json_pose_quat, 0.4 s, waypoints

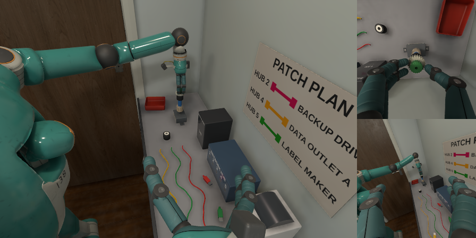R 404 -260 1166, 32 94 -7, 91 -33 -25, 126, tips 0 -75 146, 12 74 147, -12 74 147. L 620 356 940, 1 0 -100, 26 97 1, 33, tips 0 25 145, 12 -24 146, -12 -25 147. Base. Camera 309 -419 1411, 29 73 -62, 93 -36 0
{"right": {"position": [0.404, -0.260, 1.166], "rotation": [0.462, -0.644, -0.349, -0.500], "gripper": 0.126, "thumb": [0.000, -0.075, 0.146], "index": [0.012, 0.074, 0.147], "middle": [-0.012, 0.074, 0.147]}, "left": {"position": [0.620, 0.356, 0.940], "rotation": [0.006, 0.131, 0.991, 0.002], "gripper": 0.033, "thumb": [0.000, 0.025, 0.145], "index": [0.012, -0.024, 0.146], "middle": [-0.012, -0.025, 0.147]}, "base": [0.000, 0.000, 0.000]}

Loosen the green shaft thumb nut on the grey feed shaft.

{"left": {"rotation": [0.004, 0.541, 0.841, 0.004]}}
